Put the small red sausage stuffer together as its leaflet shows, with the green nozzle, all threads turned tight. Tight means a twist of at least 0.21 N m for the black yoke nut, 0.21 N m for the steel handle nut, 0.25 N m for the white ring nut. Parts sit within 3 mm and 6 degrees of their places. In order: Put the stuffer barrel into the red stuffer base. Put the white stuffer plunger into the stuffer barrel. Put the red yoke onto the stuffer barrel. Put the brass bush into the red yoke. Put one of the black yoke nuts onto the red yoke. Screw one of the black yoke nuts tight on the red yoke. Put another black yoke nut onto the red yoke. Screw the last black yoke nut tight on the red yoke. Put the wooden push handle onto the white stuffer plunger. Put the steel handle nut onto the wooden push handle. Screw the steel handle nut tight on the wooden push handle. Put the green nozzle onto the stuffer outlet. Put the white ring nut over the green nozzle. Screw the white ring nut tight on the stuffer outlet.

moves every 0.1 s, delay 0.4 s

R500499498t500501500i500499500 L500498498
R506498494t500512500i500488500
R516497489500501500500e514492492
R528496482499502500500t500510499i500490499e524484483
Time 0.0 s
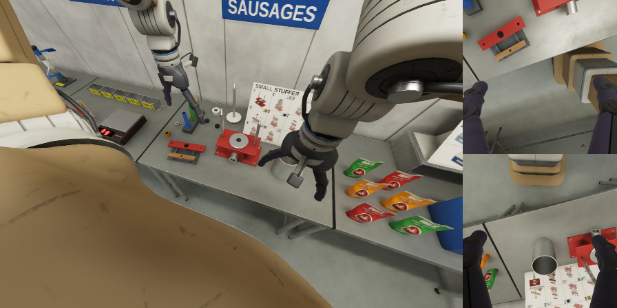C556 R533582293500600500420500560126t500426646i500574647e573500258 L462580353500600500580500440126t500575646i500426647e416489330 E536556

R538495475499502500500t500507499i500490499e532483477
R544495470499503500500t500506500i500489500e539487473
R545495470499503500500t500505500i500488500e537487470
R544495470499503500500t500506500i500488500e534489468
R544494469499503500500t500507500i500488500e535493466
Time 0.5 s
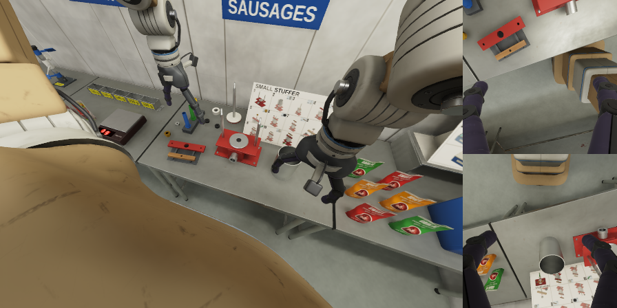C556 R541581289500600499421500561104t500439646i500560647e578497254 L462580353500600500580500440126t500575646i500426647e416489330 E536556

R543495469499503500500t500508500i500488500e535498465
R544495469499503500500t500508500i500488500
R544496469499503500500t500508500i500488500
R543496468500503499500t500508500i500495500e525501459
R542496468500503499500t500510500i500495500e518496456
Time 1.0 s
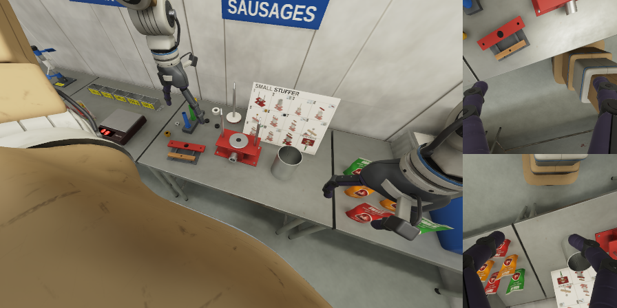C556 R563579274499600499424500565076t500449646i500542647e597491238 L462580353500600500580499440126t500575646i500426647e415489330 E536556

R542495468500504499500t500512500e515497455
R539496469t500501500e515503458
R535497471500503499500t500507499i500486497e512506463
R528497477t500504500i500499500e505501471
R520497484500502499500t500510498i500489497e501498480 L500499499
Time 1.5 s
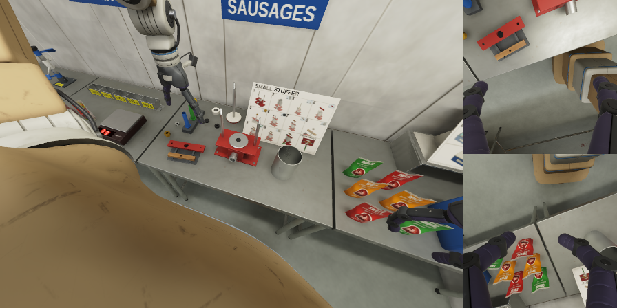C556 R585577259499600500428500569050t500463646i500530647e612491216 L462580353500600500580500440126t500575646i500426647e415489330 E536556

R511498490t500501500i500506501e500499489
R504499495
hold
hold
hold
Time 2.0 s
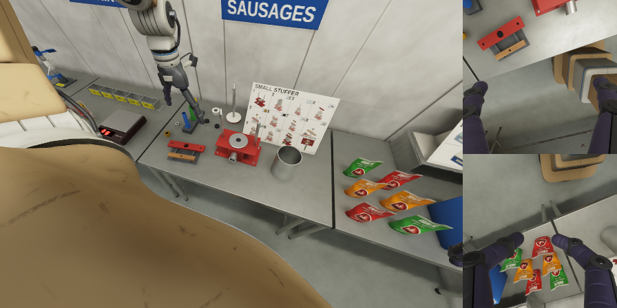C556 R600576247499600500431499572030t500474645i500520645e616492197 L462580353500600500580500440126t500575646i500426647e415490330 E536556

hold
hold
R500498498
hold
R499498498
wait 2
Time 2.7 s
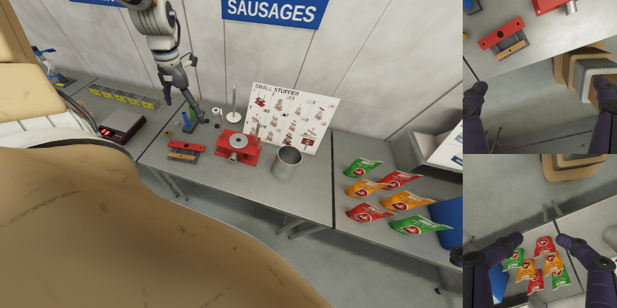C556 R600576247500600500431500572040t500471646i500528646e616492196 L462580353500600500580500440126t500575646i500426647e415489330 E536556

L491497496
L481495492
L470493488
L464492487e469506482
L464493487e474500477
L468494488e482493475
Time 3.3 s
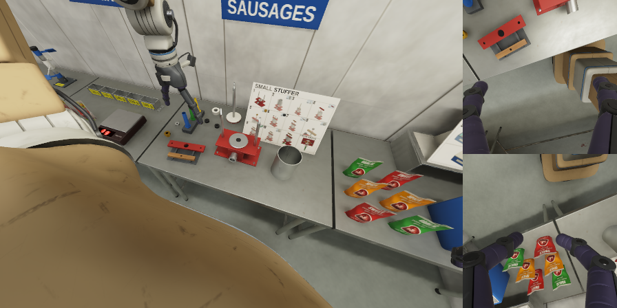C556 R600576246500600500431500572040t500471646i500528646e616492196 L459579352500600500580500440126t500575646i500426647e414490330 E536556

L475494490e488492479
L483495493e493494485
L491497495
hold
hold
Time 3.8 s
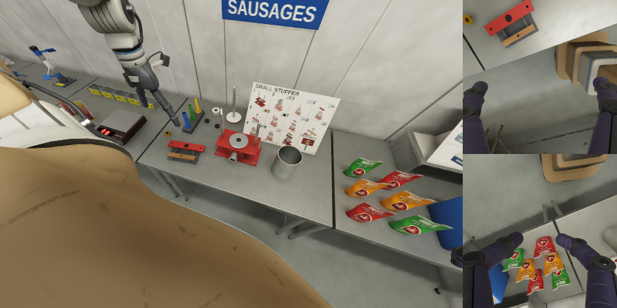C556 R600576247500600500431500572040t500471646i500528646e617492196 L444577347501600500580499440126t500575646i500426647e400491320 E536556

hold
hold
hold
L500497498
L500497497
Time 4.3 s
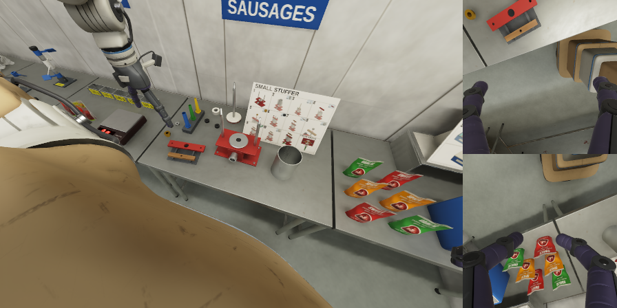C556 R600576247500600500431500572040t500471646i500528646e616492196 L440576346500600500580500440126t500575646i500426647e397490315 E536556

hold
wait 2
L488499499
L475499499e489500485
L461499498e485498475
L453499497e485499472
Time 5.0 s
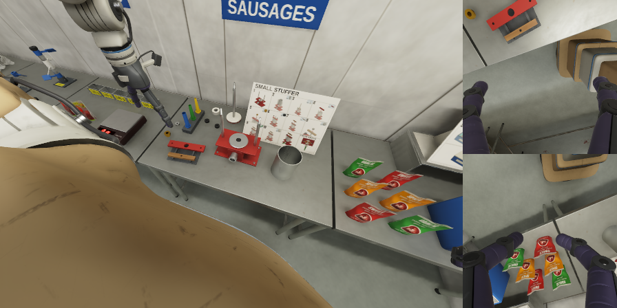C556 R600576247500600500431500572040t500471646i500528646e616492196 L440576346500600500580500440126t500575646i500426647e397490315 E536556

L452499497
L458499498
L468499499
R501499499 L478499499
L488498498
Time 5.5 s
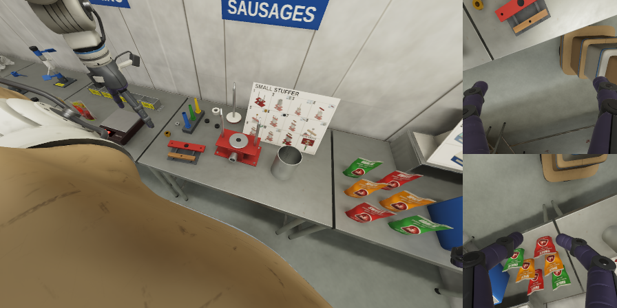C556 R600576247500600500431500572040t500471646i500528646e617492196 L424576346501600500580499440126t500575646i500426647e391490306 E536556

L496498498
hold
hold
hold
L500499498500499500500
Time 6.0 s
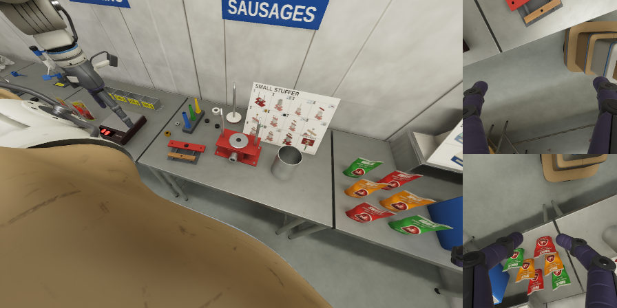C556 R601576247500600500431500572040t500471646i500528646e617492196 L412576346501600500580499440126t500575646i500426647e387491299 E536556

L502500498500496499500
L504502498500493497500
L506504498499489496500
L509506498498485495500e493512505
L512507498497481494500e492516507
L515508497496477493500e491518506
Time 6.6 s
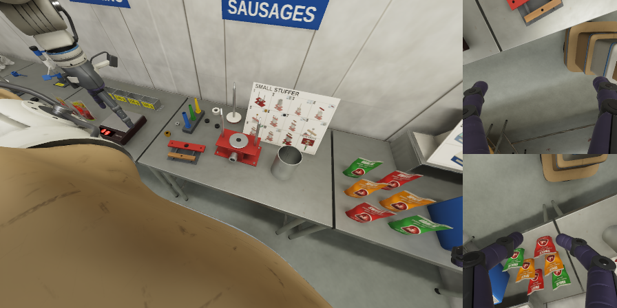C556 R601576247500600500431500572040t500471646i500528646e617492196 L412576346501600500581499442126t500575646i500426647e387491299 E536556

L517509497495474492500e492519507
L521509497493471492500e491522509
L524510497491469491500e492525511
L528510498489467491500e493527513
L531509498487467491500e495529515
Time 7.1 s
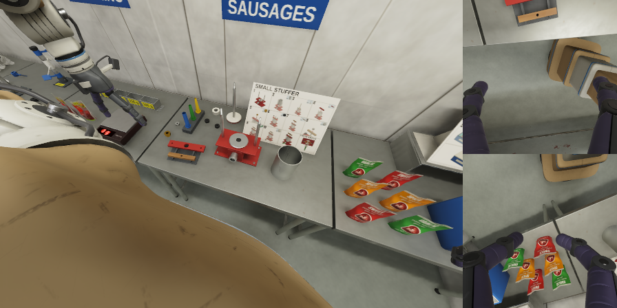C556 R601576247500600500431500572040t500471646i500528646e617492196 L417580345510599497594489468126t500575646i500426647e384498301 E536556

L537508497484466492500e497531519
L543507496481466492500e501532523
L551505494478469492500e504536528
L563503492476473492500e512539536
L576499487477482493500e526539546
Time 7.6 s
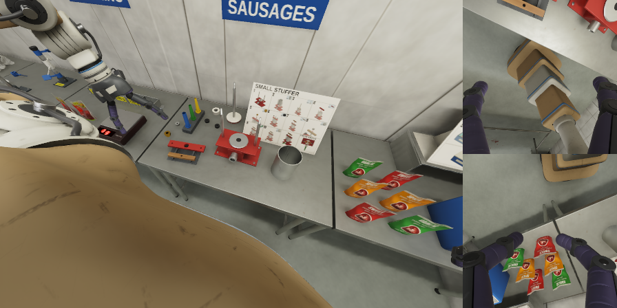C556 R601576247500600500431500572040t500471646i500528646e617492196 L431585344529595491594474524126t500575646i500426647e380510306 E536556

L584493481480492494500e537534551
Re500500501 L582487475486502496500e547521551
L576484469490508499500e554508549
L567481466495512502500e561493543
L555482464499512505500e562485535
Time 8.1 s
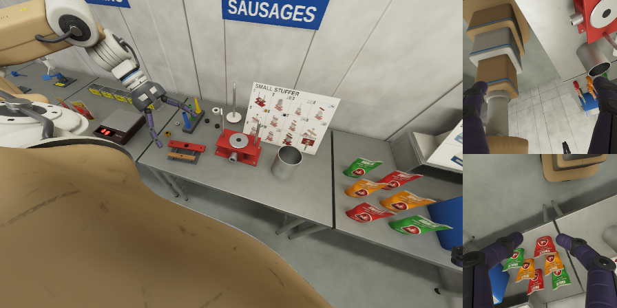C556 R601576247500600500431500572040t500471646i500528646e617492196 L460588341548584474566485573126t500575646i500426647e386529323 E536556

L546483464503511508500e564473527
L535486468506509510500e561466517
L527488472509507512500e558459509
L519492476511505512500e554458500
L513494481513503512500e551456492
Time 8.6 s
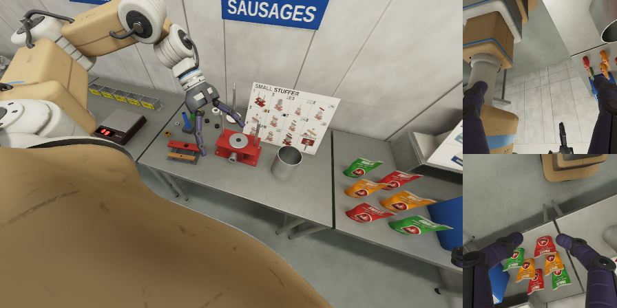C556 R600576246500600500431500572040t500471646i500528646e616492196 L496581325542580456575497566126t500575646i500426647e413531345 E536556

L508497488514501512500e543458487
L504497493515500511500e539460482
L501498497515499509500e533465480
L499498500514498508500e527470480
L498498502512497507500e523474480
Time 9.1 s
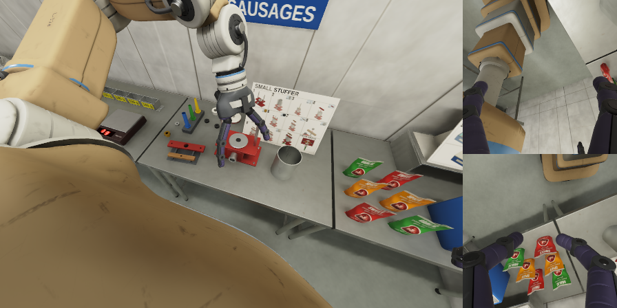C556 R600576246500600500431500572040t500471646i500528646e616492196 L509577312519592467582504557126t500575646i500426647e442511349 E536556

L498497503510497505500
L498498503509498503500e513485486
L498498502506499502500
L498498501
hold
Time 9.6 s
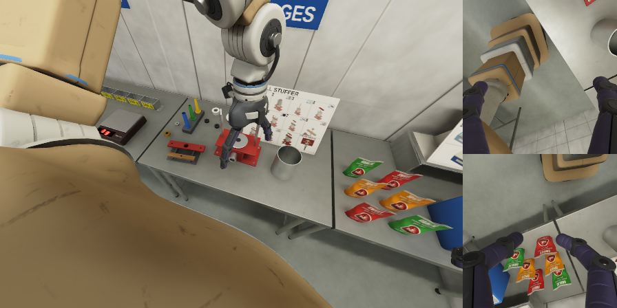C556 R600576246500600500431500572040t500471646i500528646e616492196 L509576312504600491580503560126t500575646i500426647e457493339 E536556

hold
hold
hold
hold
L497500500
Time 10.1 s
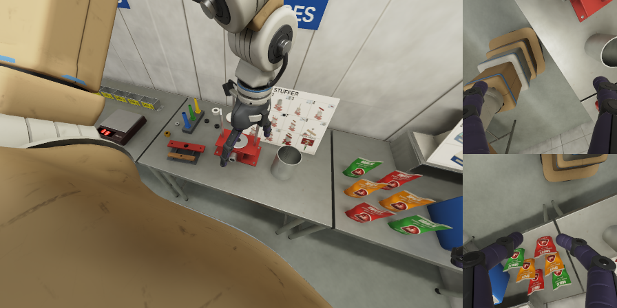C556 R600576247500600500431500572040t500471646i500528646e616492196 L509576313500600500579500562126t500575646i500426647e461489335 E536556

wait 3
B501501497
B507503485
B515505467
B523508451
B528509441
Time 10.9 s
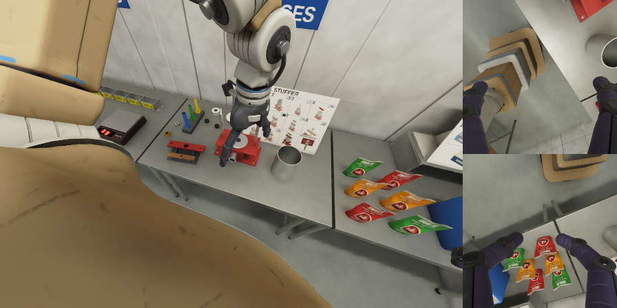C556 R600576246500600500431500572040t500471646i500528646e616492196 L509576313500600499579500562126t500575646i500426647e461489335 E536556

B528510439
B524508447
L497497496501500500500 B518506460
B510503480
hold
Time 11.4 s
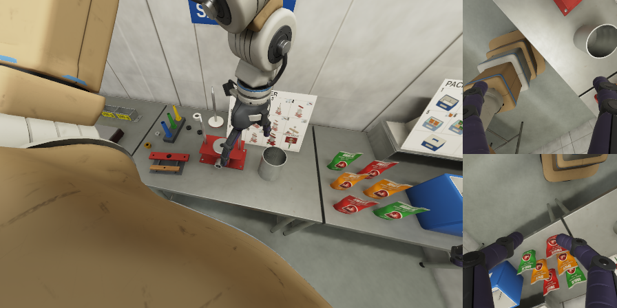C556 R601576247500600500431500572040t500471646i500528646e616492197 L509576314500600499579500562126t500575646i500426647e459489333 E536556

L498499498
hold
hold
hold
hold
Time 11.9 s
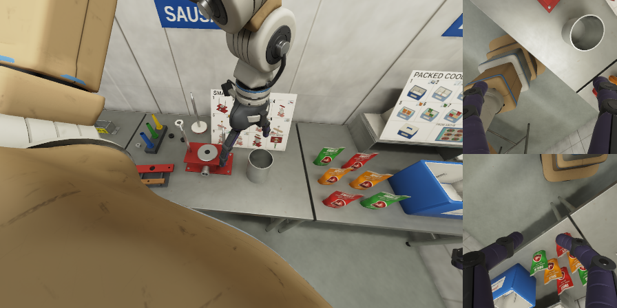C556 R600576246500600500431500572040t500471646i500528646e616492195 L508576313500600500579500562126t500575646i500426647e460489334 E536556

hold
hold
E502494
E509478
E517460
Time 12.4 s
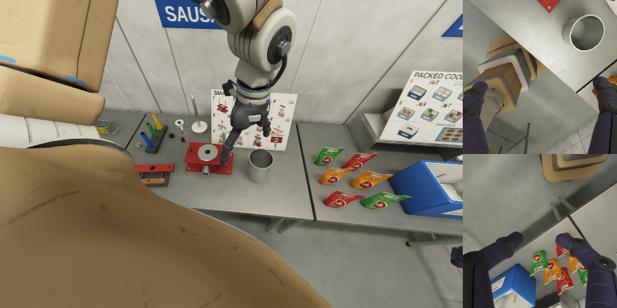C556 R600576246500600500431500572040t500471646i500528646e616492196 L509576313500600500579500562126t500575646i500426647e461489335 E536556

E519454
hold
hold
hold
hold
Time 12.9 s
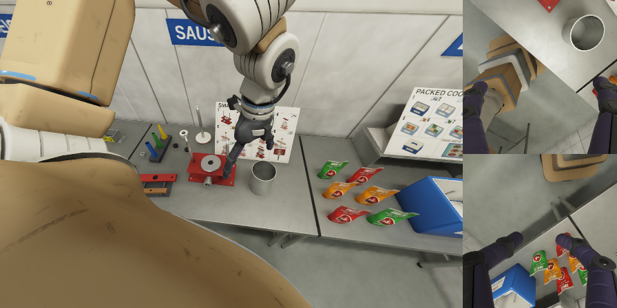C550 R601577241500600500434500575040t500471646i500528646e614494190 L512578311500600500581500559126t500575646i500426647e465491334 E538550

hold
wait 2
L504508506500494500500t500496500i500504500
L510519513500488500500t500492503i500512504
L516531521500482500500t500497500i500504500
L520538526500478500500t500493502i500511503
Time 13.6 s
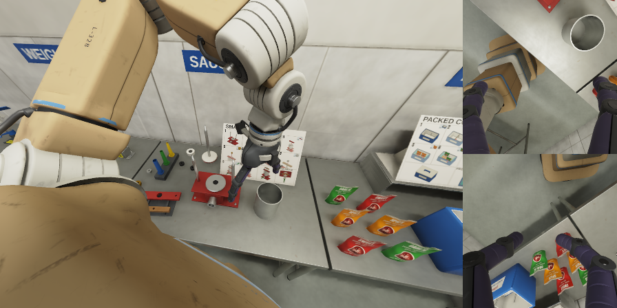C545 R601579236500600500437500577040t500471646i500528646e612495184 L515579309500600500583500556126t500575646i500426647e468492334 E540545

L522541528500475499500t500483503i500526503
L522543528501474499500t500498500i500503500
L522543528502474499500t500508497i500488496
L521543527502474499500
L520544526501474498500
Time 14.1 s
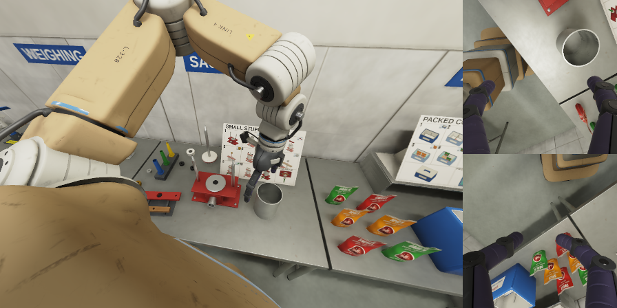C545 R601579236500600500437500577040t500471646i500528646e612495184 L522593318499600499565502576112t500566648i500438649e475500337 E540545

L519545525501473498500
L516542522501475499500e518532495
L513537517501477499500e517530493
L509528511501482499500
L504520506501488499500
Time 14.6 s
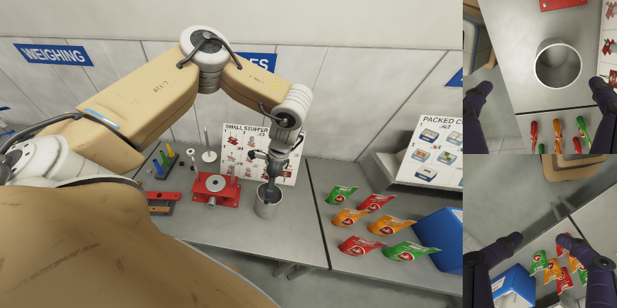C545 R601579236500600500437500577040t500471646i500528646e612495184 L534615332499600499524501597121t500570646i500432647e485519339 E540545

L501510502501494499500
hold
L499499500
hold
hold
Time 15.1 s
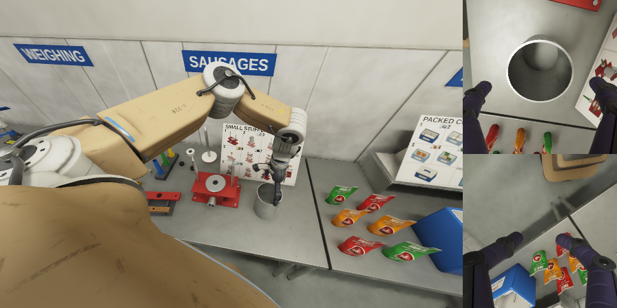C545 R600579236500600500437500577040t500471646i500528646e612495184 L539631339499600500493500600123t500570646i500431646e492533337 E540545

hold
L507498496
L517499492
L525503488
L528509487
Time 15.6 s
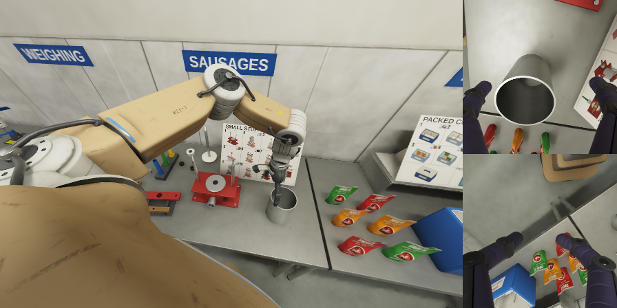C545 R601579236500600500437500577040t500471646i500528646e612495184 L539632339500600500492500600123t500570646i500431646e492534337 E540545

L519519490
L507525496
L499524500
L497518501
L498508500
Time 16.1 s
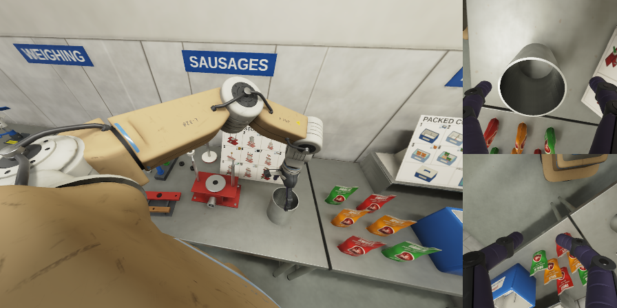C545 R600579236500600500437500577040t500471646i500528646e612495184 L550635334499600500492500600123t500570646i500431646e501537329 E540545

L498502499
hold
hold
hold
hold
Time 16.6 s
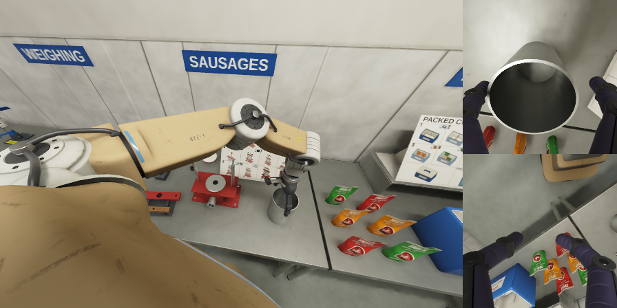C545 R600579236500600500437500577040t500471646i500528646e612495184 L551644334500600500492500600123t500570646i500431646e504546323 E540545

hold
L497497500
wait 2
L498499499
hold
L498494499
L498485500
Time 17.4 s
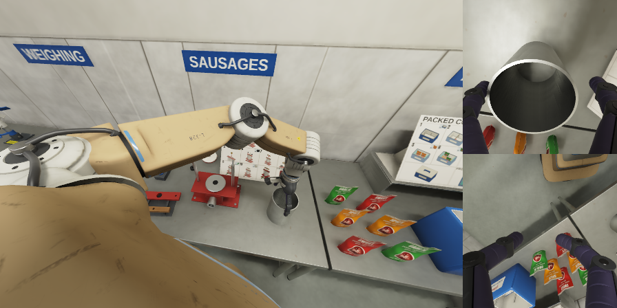C545 R600579236500600500437500577040t500471646i500528646e612495184 L551644334500600500492500600123t500570646i500431646e504545324 E540545

L498475500
L498466499
L501473497
L508494494
L509514493
L505524495
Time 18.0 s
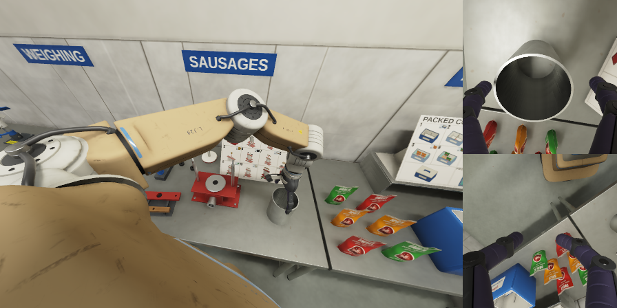C545 R600579236500600500437500577040t500471646i500528646e612495184 L551637334500600500492500600123t500570646i500431646e503542325 E540545

L499525498
L498519500
L498511500
L498504500
hold
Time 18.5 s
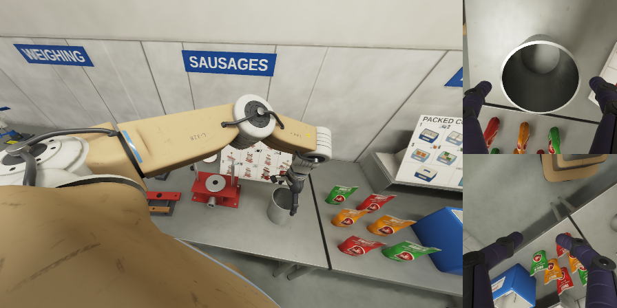C545 R600579236500600500437500577040t500471646i500528646e612495184 L554639332499600500492500600123t500570646i500431646e506543321 E540545

hold
hold
Lt500487500i500512500
hold
L497498499t500491500i500507500
Lt500497501i500509502
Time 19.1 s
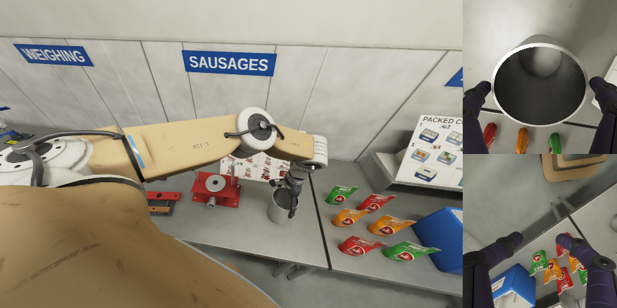C545 R600579236500600500437500577040t500471646i500528646e612495184 L555644332500600500492500600123t500570646i500431646e507548318 E540545

Lt500487502i500524502
Lt500476501i500539499
hold
Lt500472499i500540496
hold
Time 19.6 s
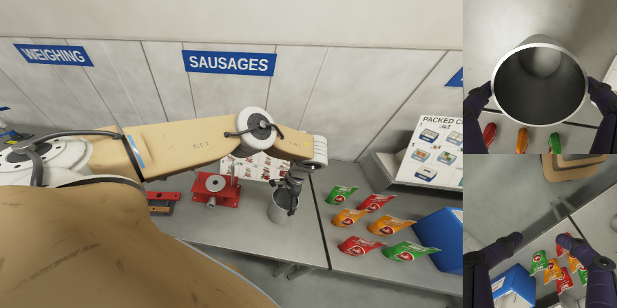C545 R600579236500600500437500577040t500471646i500528646e612495184 L555644332500600500492500600103t500560646i500440647e507548319 E540545

Li500541496
hold
hold
Lt500475500i500539497
hold
Lt500476500i500537498
hold
Lt500477500i500536498
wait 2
L496486499
L495473497
L490460492
L482452483
L473453475
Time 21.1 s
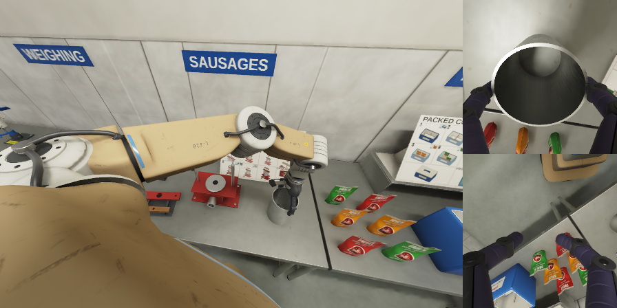C545 R600579236500600500437500577040t500471646i500528646e612495184 L555644332500600500492500600100t500558646i500442647e507548319 E540545

L467462469
L463468465499501500500e479477517
L463471465e483472510
L466474467e487475506
L469479471e491484503
